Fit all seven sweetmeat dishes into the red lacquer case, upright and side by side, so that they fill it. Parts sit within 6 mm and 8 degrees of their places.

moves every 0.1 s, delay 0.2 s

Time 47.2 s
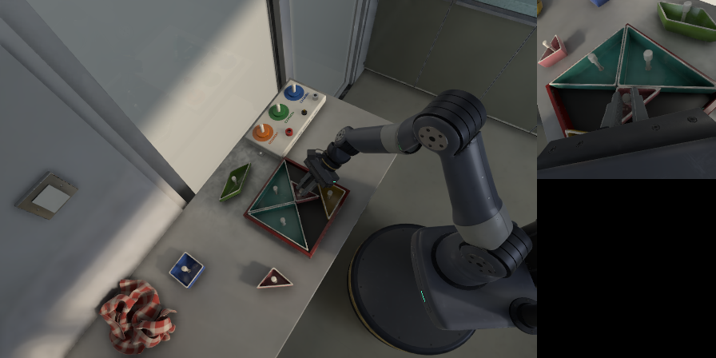C564 R498736350434566463451500587025e569629336

hold
R501497500
R500491500
R499485495500501500512
R496483482500504499500
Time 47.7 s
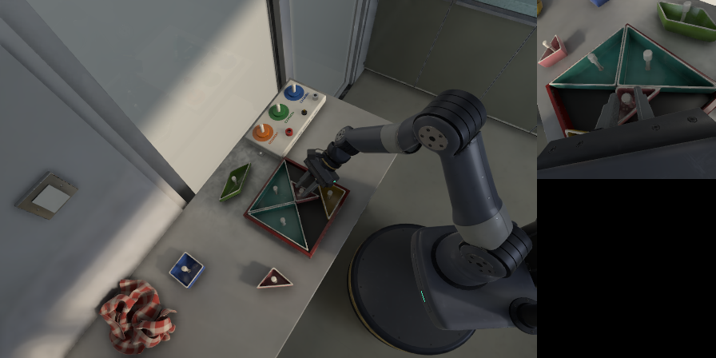C564 R498735350435566463451500587027e570628335

R492485469500508498500
R489492459500512497500
R488498454501515496500
R488500452501515495500
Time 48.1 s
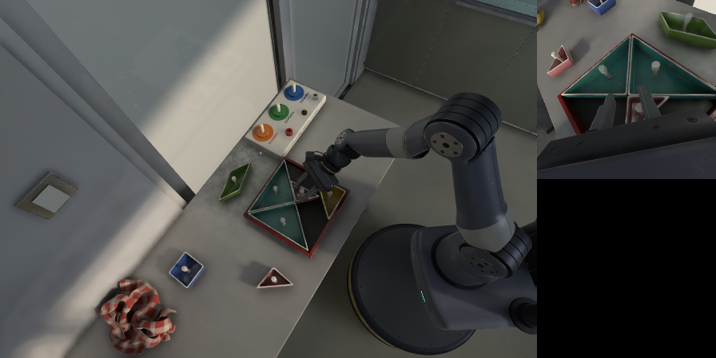C564 R495729341433567469459501591039e572621324

R488499452501515494500
R488499453502515494500
R489500456502515495500
R492500465502512497500
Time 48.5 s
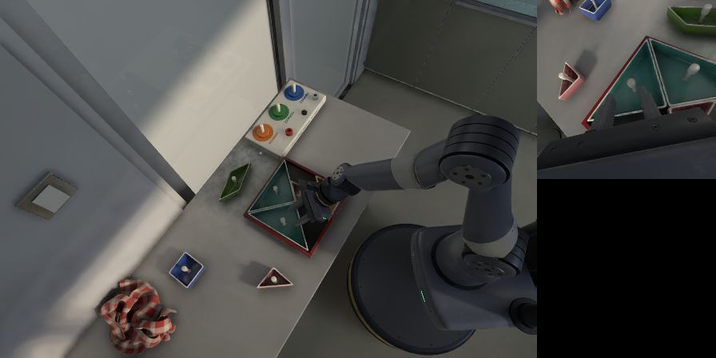C564 R489729320433573485481502598039e571616307

R494500472502510498500
R494500474502509499500
R492499469502510501500
R490499460502513503500
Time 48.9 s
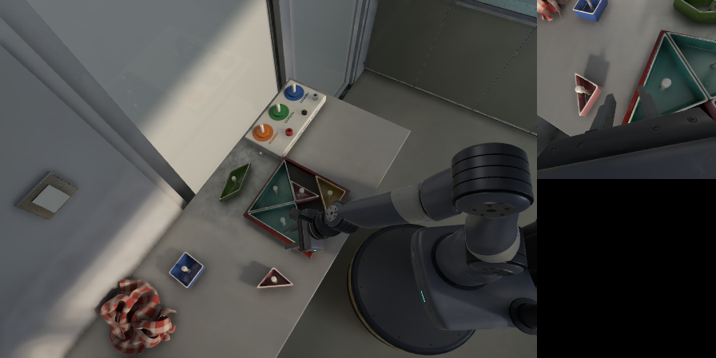C564 R485729305436577499499500600039e570615297

R490499457502514506500
R491498460501512508500
R494498470500509507500
R496498480499506505500
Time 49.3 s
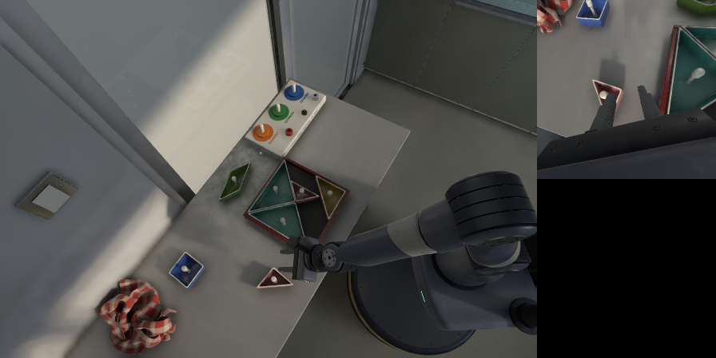C564 R481729288433573514518498598039e566617285

R498499490499503503500
hold
hold
hold
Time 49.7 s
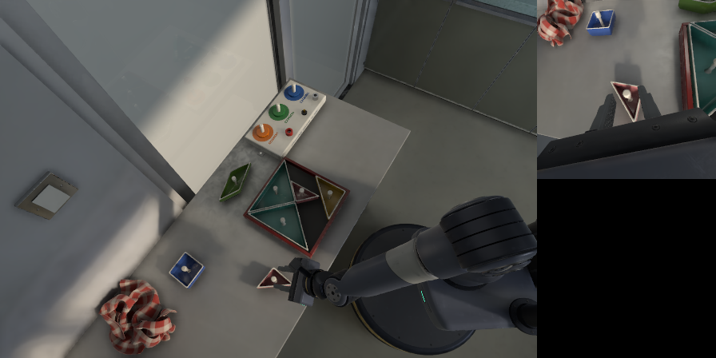C564 R479729280430569519526500597039e565619280

R501500500
R500502500
R496508500
R492514501
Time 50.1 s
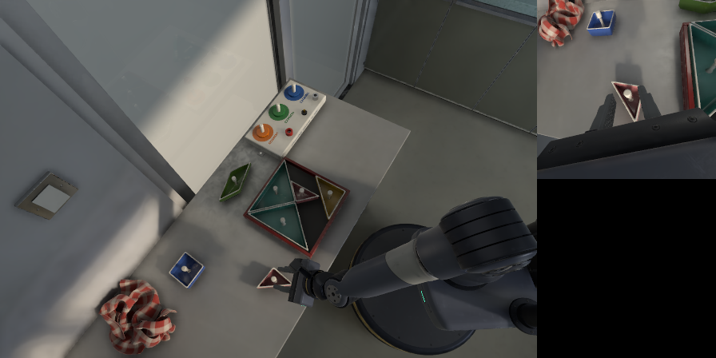C564 R479729280430569519525500597039e565619280

R489519502500501500500
R490519503
R492514502
R496508501500500500461
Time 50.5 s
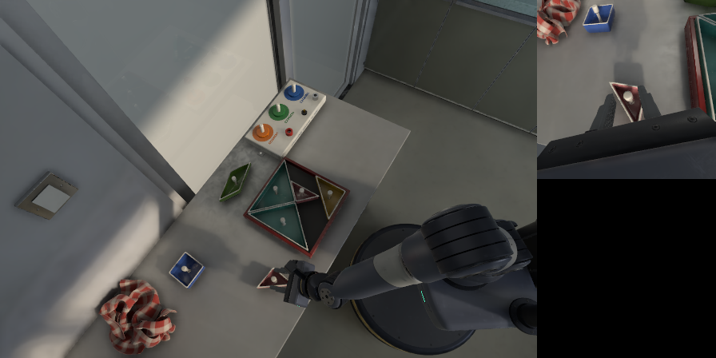C564 R475737281430569519526499596039e557624279

R498504501
hold
R500500501
hold
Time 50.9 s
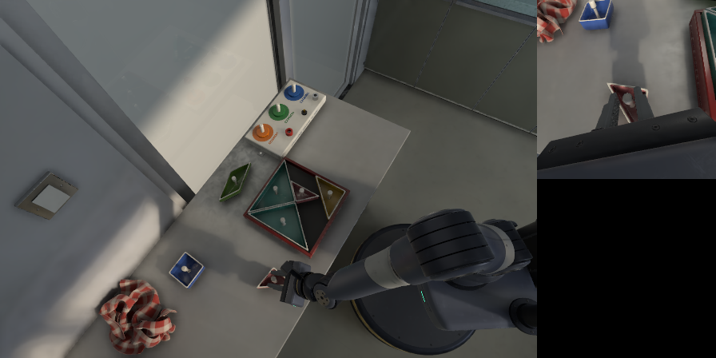C564 R473740281430569520526499596018e555626279

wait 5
R501500501
hold
hold
R501493502
R502485502500499500500
R505474506500496500500
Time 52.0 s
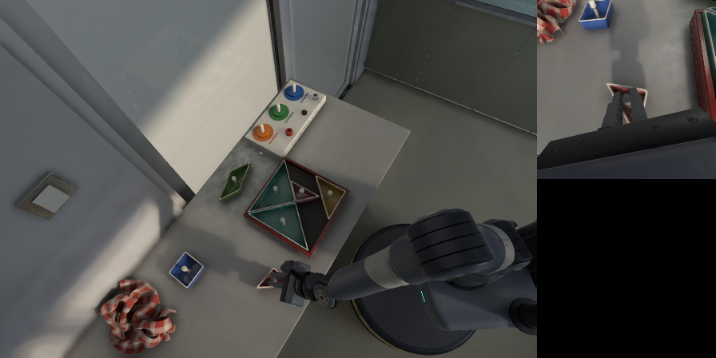C564 R473739281430569519526499596015e555626279

R509467511500493499500
R513472516499490496500
R515482521499487494500
R514490522499485495500
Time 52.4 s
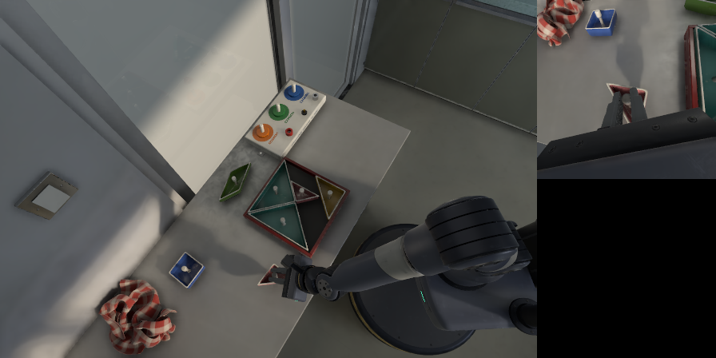C564 R476728284430570514519499598015e566617285

R514494521499484497500
R517498520499483498500
R517499519499484500500
R519500520499484502500
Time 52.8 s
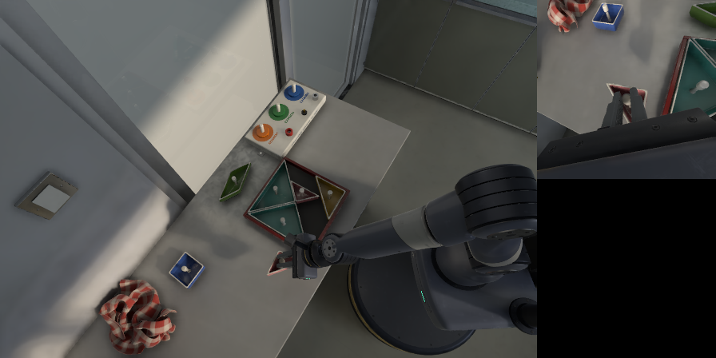C564 R482724293433574497496500600015e573614294

R521499522499483504500
R523500523499483504500
R524500524499483503500
R524500524499483502500
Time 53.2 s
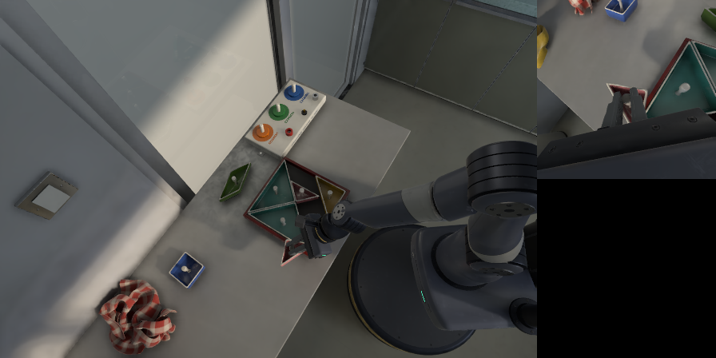C564 R491724302433571479471501596015e576613303

R524500524500483501500
R521501522500484500500
R519503520500486500500
R513507513500491500500
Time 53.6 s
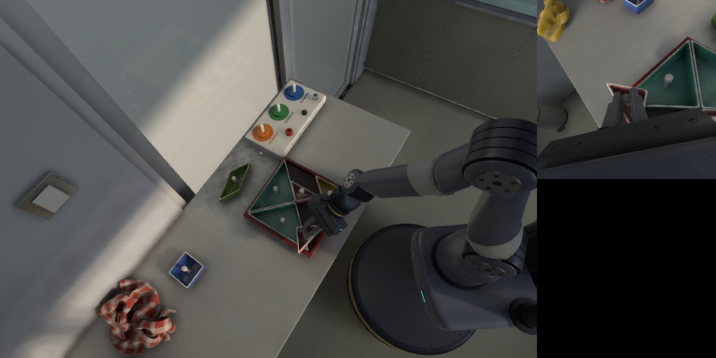C564 R501724313438569463448500585015e578614312

R506509505
R501507501
R500502500500500500500
hold
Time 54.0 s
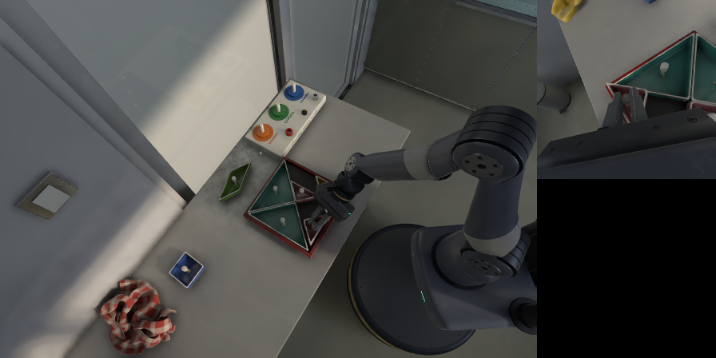C564 R506727317443569456439500579015e576616317

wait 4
R500500499
hold
hold
hold
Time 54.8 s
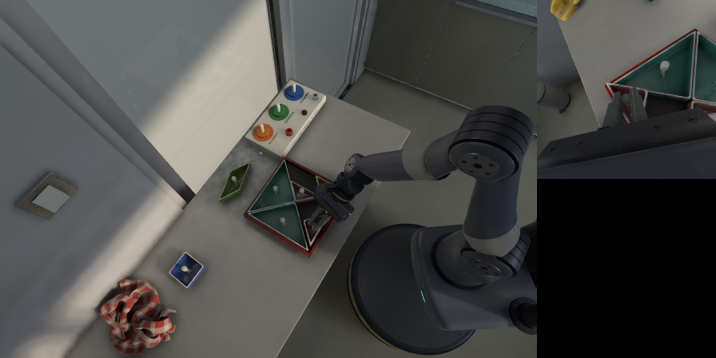C564 R506728317443569456439500579015e576616317

R500500499
R500501499
R500503499
R500505499
R500505500
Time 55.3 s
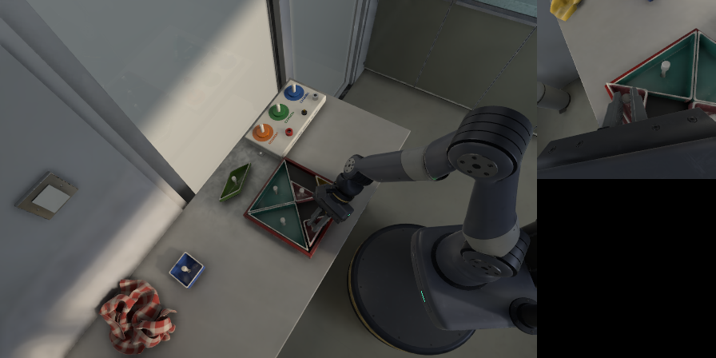C564 R505729317443569456439500579015e575617317

R500505500
R501505500
R501505500
R501505500
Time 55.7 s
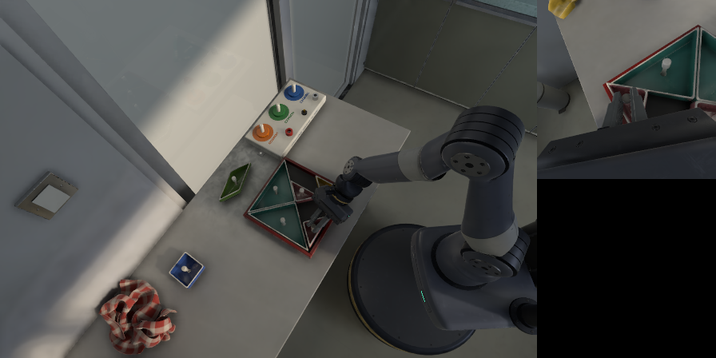C564 R505731317443569456439500579015e573618318

R500505500
R500505498
R500504497
R501504496
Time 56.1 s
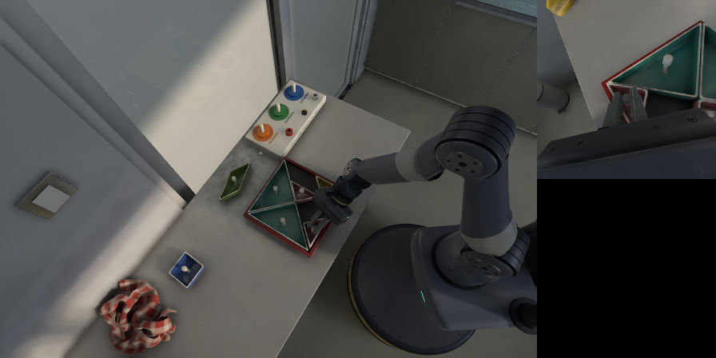C564 R505734317443569456439500579015e571619319

R500504496
R500504497
R500503498
R500503499
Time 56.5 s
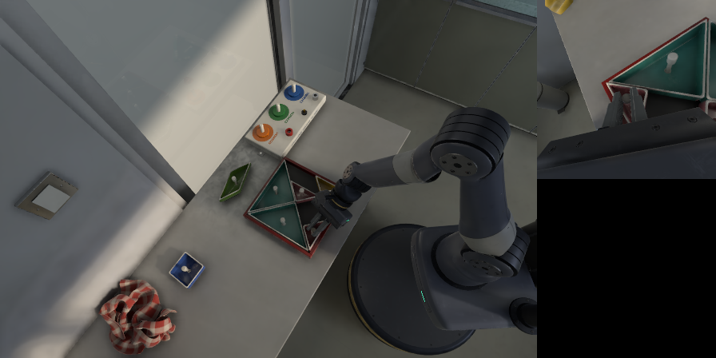C564 R505736315443569456439500579015e570620319

R500502500
R501501500
hold
hold
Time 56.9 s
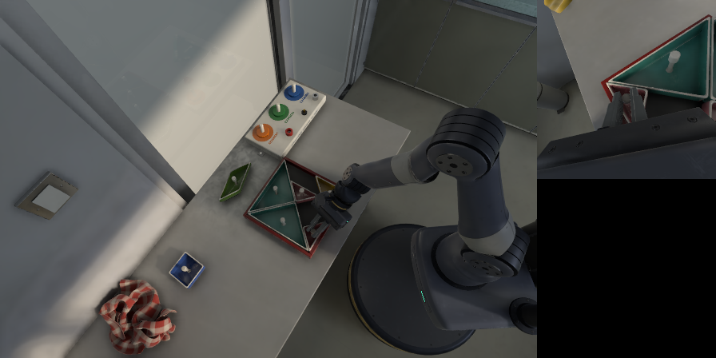C564 R505737315443569456439500579015e569621320

R501501500500500500513
hold
hold
hold
